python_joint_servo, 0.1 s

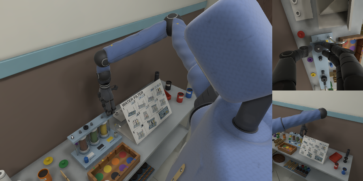R joints 114 59 -125 117 -72 5 -6, 652 -402 1066, 0 1 -100, -88 48 1, 30, tips 0 -27 176, 15 25 178, -15 25 178. Torso joints 842. Base. Camera 148 288 1822, 33 -74 -58, -91 -42 2
arm.servo_j([1.988, 1.022, -2.182, 2.038, -1.250, 0.080, -0.105])
arm.gripper.move(0.030)
arm.move_thumb(0.000, -0.027, 0.176)
arm.move_index(0.015, 0.025, 0.178)
arm.move_middle(-0.015, 0.025, 0.178)
torso.move(0.842)
base.move(0.000, 0.000, 0.000)

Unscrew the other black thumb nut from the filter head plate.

arm.servo_j([1.976, 1.030, -2.165, 2.039, -1.258, 0.074, 0.302])
